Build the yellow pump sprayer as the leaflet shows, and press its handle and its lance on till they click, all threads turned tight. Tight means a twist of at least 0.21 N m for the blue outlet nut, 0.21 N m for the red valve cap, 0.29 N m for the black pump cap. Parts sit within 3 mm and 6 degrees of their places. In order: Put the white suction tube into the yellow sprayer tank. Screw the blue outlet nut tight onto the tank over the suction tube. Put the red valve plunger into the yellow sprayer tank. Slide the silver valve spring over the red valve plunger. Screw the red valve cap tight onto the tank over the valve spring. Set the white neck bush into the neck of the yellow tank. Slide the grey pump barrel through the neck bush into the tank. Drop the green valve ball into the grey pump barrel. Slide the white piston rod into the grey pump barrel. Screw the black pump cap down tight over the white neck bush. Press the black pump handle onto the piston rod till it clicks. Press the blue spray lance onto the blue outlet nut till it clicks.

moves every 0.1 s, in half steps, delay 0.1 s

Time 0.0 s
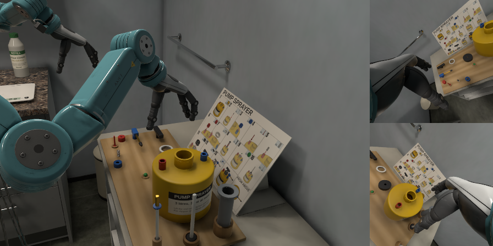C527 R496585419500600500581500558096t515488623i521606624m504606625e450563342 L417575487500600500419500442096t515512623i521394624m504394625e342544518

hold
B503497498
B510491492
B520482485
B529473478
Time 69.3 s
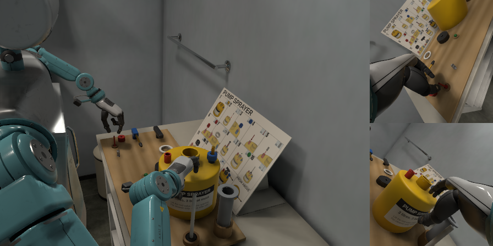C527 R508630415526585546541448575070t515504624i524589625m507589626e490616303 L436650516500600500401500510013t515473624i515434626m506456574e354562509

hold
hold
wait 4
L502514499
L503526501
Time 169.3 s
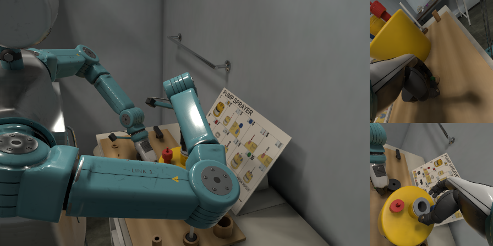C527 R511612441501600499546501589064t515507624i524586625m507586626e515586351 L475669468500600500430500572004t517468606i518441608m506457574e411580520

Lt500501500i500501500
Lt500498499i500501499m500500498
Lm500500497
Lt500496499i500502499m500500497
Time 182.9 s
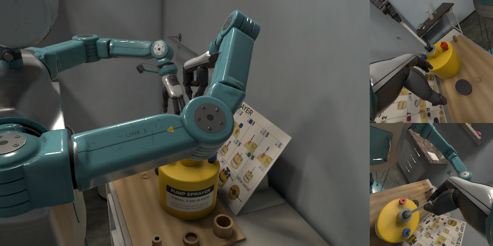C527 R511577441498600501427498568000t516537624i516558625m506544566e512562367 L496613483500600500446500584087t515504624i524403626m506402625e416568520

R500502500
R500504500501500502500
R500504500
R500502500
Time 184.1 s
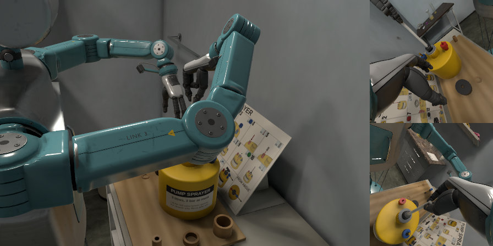C527 R511578441497600503427496568000t516537624i516558625m506544566e512564367 L496613483500600500446500584087t515504624i524403626m506402625e416568520

hold
hold
hold
hold
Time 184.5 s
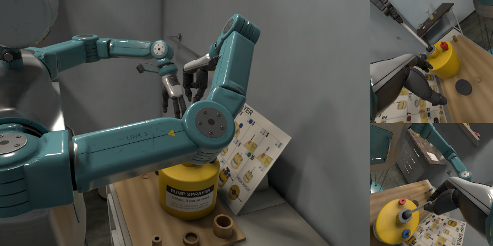C527 R511578441497600503427496568000t516537625i516558625m506544566e512564367 L496613483500600500446500584087t515504624i524403626m506402625e416568520

hold
hold
hold
R500500500499500498500
hold
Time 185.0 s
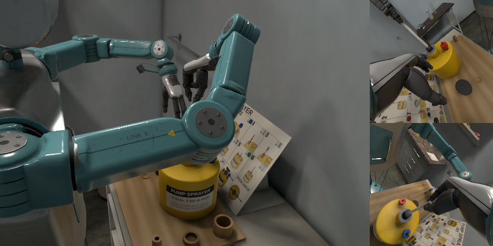C527 R511578441497600503427496568000t516537625i516558625m506544566e512564367 L496613483500600500446500584087t515504624i524403626m506402625e416568520

R500500500499500498500
R500500500497500499500
R500498500496500498500
hold
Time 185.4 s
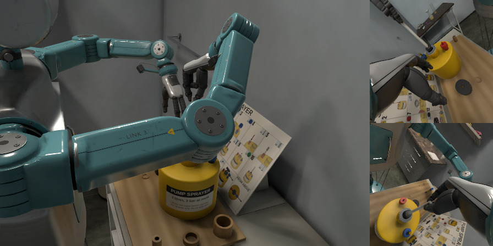C527 R511578441499600501427498568000t516537625i516558625m506544566e512563367 L496613483500600500446500584087t515504624i524403626m506402625e416568520

hold
hold
hold
hold
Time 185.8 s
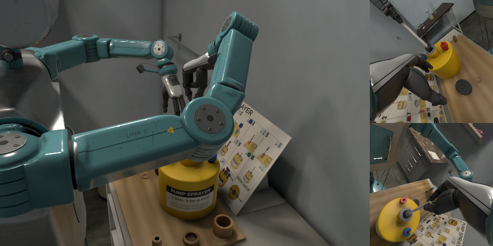C527 R511578441499600501427499568000t516537625i516558625m506544566e512563367 L496613483500600500446500584087t515504624i524403626m506402625e416568520

hold
hold
hold
R500506500
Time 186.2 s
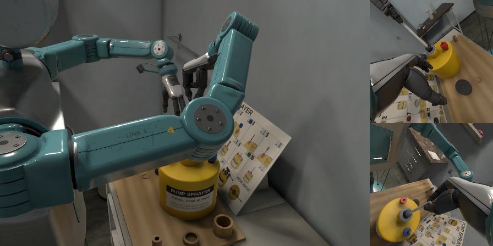C527 R511578441499600501427499568000t516537625i516558625m506544566e512563367 L496613483500600500446500584087t515504624i524403626m506402625e416568520

R500512500
R500514500
R500512500
R500508500
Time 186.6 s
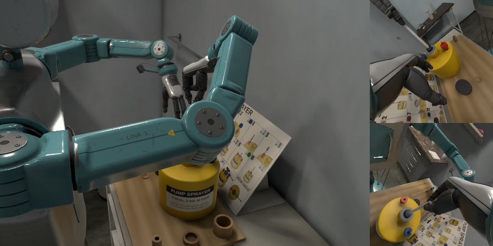C527 R511581441499600501427499568000t516537625i516558625m506544566e512565367 L496613483500600500446500584087t515504624i524403626m506402625e416568520

hold
hold
hold
R499520498e504508492 L489502502500488500500
R499542498e506522487 L479508504500474500500
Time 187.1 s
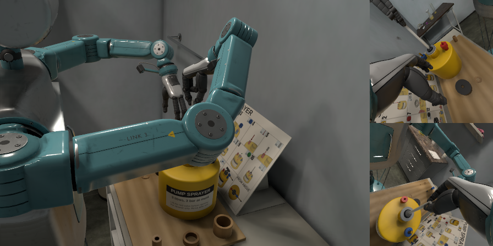C527 R511582441499600501427499568000t516537625i516558625m506544566e513565366 L495613483500600500446500584087t515504624i524403626m506402625e415568520

R500556500 L469522504500458500500
R500558500 L464540504500446500500
R500560500 L468560499500444500500
R498562501 L478572493500446500500
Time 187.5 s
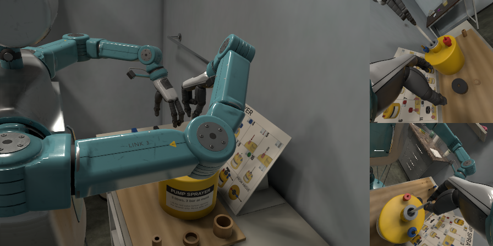C527 R511592441499600501427499568000t516537625i516558625m506544566e513571364 L490618484500600500424500565087t515504624i524403626m506402625e405568522

R500562500 L491578487500444500500
R500558500 L499582481500442500500
R500546500 L507586478500442500500
R500534500 L511588476499446498500
